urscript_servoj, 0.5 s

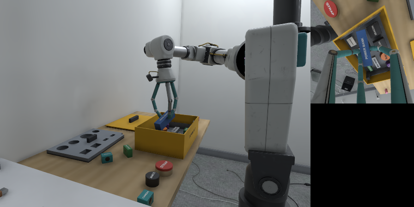R joints 107 60 -96 124 -76 94 -60, 360 -193 139, -12 -1 -99, 54 -84 -6, 22, tips 0 -14 197, 27 16 200, -4 -6 199. Torso joints 285. Base. Camera 79 539 343, 42 -89 -19, -90 -43 2
servoj([1.8748, 1.0463, -1.6746, 2.1568, -1.3349, 1.6430, -1.0404])
rq_move(222)
set_thumb([0.000, -0.014, 0.197])
set_index([0.027, 0.016, 0.200])
set_middle([-0.004, -0.006, 0.199])
set_torso([0.285])
set_base([0.000, 0.000, 0.0000])

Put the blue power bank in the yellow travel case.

servoj([1.8023, 1.1797, -1.6617, 2.1912, -1.3696, 1.5326, -1.2833])
rq_move(243)
set_thumb([0.000, -0.010, 0.196])
set_index([0.010, 0.005, 0.195])
set_middle([0.011, -0.007, 0.193])
set_base([0.000, 0.000, 0.0001])
